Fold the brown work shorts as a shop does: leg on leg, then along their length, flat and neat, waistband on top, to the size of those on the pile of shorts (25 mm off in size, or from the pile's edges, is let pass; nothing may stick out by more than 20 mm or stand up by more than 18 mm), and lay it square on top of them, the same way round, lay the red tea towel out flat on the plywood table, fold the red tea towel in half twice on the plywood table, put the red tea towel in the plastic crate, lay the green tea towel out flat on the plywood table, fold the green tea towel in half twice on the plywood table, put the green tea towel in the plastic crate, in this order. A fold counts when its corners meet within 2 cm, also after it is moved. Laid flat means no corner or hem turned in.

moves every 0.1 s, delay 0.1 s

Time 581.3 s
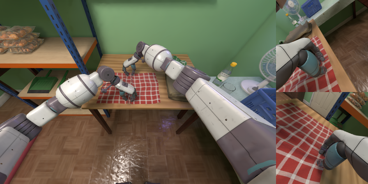C551 R482648419500600500400500498020t521535654i530576655m506576655e559578326 L484648349500600500400500501017t521461653i530420655m506426655e376605279 E500552

Rt500509499i500493499m500499499 L499505501t500495500i500507500m500505500
Rt500508499i500493500m500502500 Lt500495500i500507500m500505500
Rt500507499i500495500 Lt500495500i500508499m500506500
Rt500508499i500493499 Lt500495500i500510499m500506500
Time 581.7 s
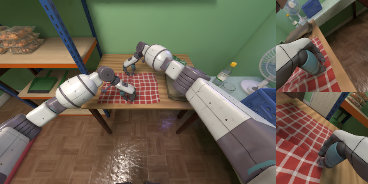C551 R482648419501600500400501498009t521541654i530569655m506573654e558578326 L484648349501600500400501501006t521455654i530424656m506432655e375605279 E500552

R500504500t500506500i500493499 Lt500495500i500510499m500506500
Rt500507499 L498505500t500493499i500510498m500504499
R501505501t500508499 L498505500t500496499i499510498m500502499
Rt501509499 Lt501482494i499514495m500507496
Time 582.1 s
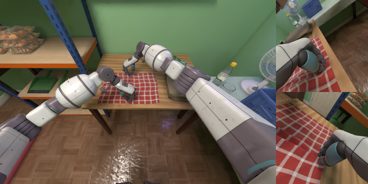C551 R482648419501600500400501498003t521545654i530564655m506574655e559578326 L484648349501600500400501501000t521453655i530431656m506437656e375605279 E500552

Ri500497499 Lt503469488i498522491m501511494
Rt502517494i499488495m500495498 Lt505460481i498527486m501515492
Rt503530487i498480491m501490496 Li499526487
Rt505537482i498475488m501487495
